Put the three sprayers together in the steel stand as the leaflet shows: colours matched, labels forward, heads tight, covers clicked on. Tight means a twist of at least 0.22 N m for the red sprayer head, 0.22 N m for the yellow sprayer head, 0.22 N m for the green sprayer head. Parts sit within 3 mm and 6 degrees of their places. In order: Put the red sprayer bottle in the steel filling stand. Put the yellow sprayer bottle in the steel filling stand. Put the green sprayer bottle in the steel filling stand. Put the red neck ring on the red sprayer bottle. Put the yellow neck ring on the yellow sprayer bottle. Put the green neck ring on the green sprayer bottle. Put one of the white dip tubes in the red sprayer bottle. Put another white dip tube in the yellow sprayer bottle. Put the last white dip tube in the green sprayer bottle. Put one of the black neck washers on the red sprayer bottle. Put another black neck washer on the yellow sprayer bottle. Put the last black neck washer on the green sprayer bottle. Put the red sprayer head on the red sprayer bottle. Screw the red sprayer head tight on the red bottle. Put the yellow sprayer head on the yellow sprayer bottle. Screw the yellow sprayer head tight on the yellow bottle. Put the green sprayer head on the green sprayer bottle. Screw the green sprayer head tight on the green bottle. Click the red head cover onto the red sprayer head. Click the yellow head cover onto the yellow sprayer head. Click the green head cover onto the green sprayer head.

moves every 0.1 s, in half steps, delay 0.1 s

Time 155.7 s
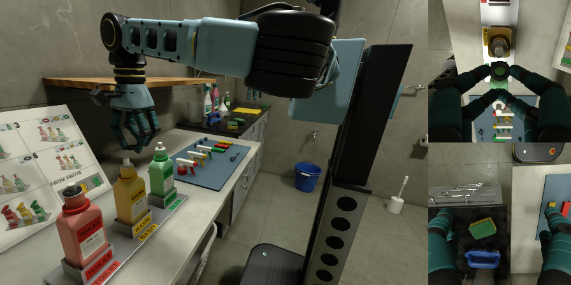C520 R561531538500600500456500410112t519434631i519566631m481566631r481434631e635493548 L457540358500600500408500540021t519519631i519481631m481492629r481504629e523495319

L503500500498500501500
L502500496
L497508482
L491516467
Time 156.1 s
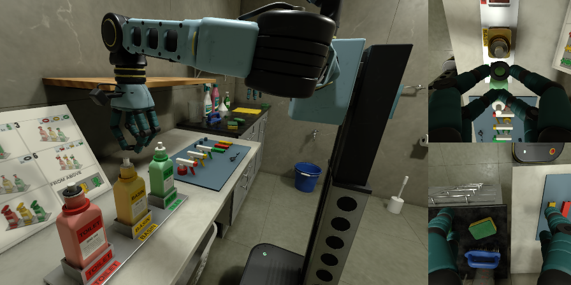C520 R561531538500600500456500410112t519434631i519566631m481566631r481434631e635493548 L457541357500600500409500540021t519519631i519481631m481492629r481504629e523495319

L492522469503500500500
L493526478
L499528491
L500530497
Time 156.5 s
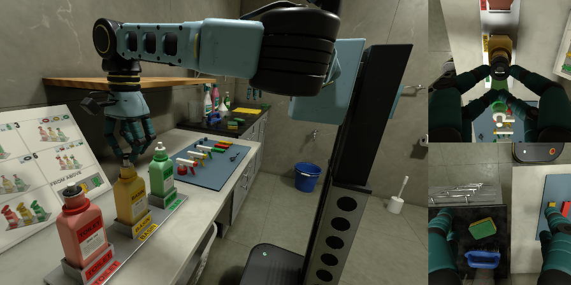C520 R561531538500600500456500410112t519434631i519566631m481566631r481434631e635493548 L455544353500600501409500540021t519519631i519481631m481492629r481504629e524495318

L502522499
hold
hold
hold
